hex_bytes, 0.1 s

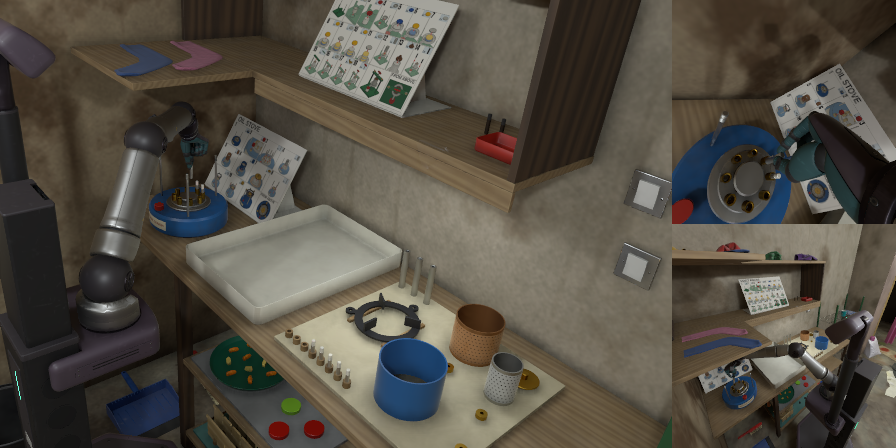R -412 811 1888, 0 100 -1, 11 1 99, 0, tips 16 36 124, 17 54 126, 6 45 63, -10 43 56, -22 42 51. Base. Camera 1008, 4 46 88, 100 -9 0

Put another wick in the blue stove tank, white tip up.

81A81387A8027FB7F2FFE800800800800800800800800800800800800800800800800800800
